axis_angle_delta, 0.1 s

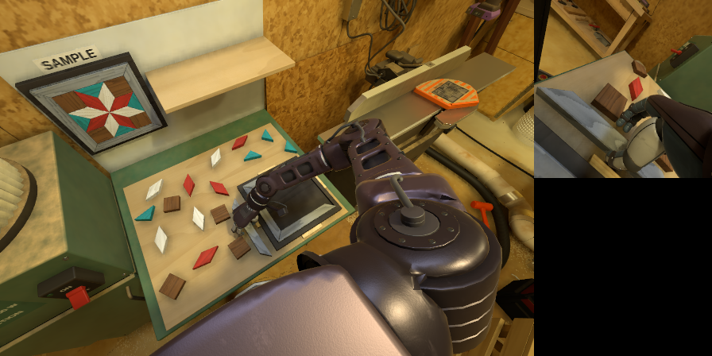R 348 -110 32, 0 0 -100, -5 100 0, 35, tips 12 15 105, 20 63 106, 5 63 106, -8 34 55, -18 33 50. Base. Head -32 58. Camera 109 -39 726, 45 -28 -85, -53 -85 0

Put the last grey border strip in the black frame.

position: 0.0 0.3 -0.2; gripper: 3.4; thumb: 0.0 0.0 0.0; index: 0.0 0.0 0.0; little: 0.0 0.0 0.0
base: 0.0 0.0 0.0
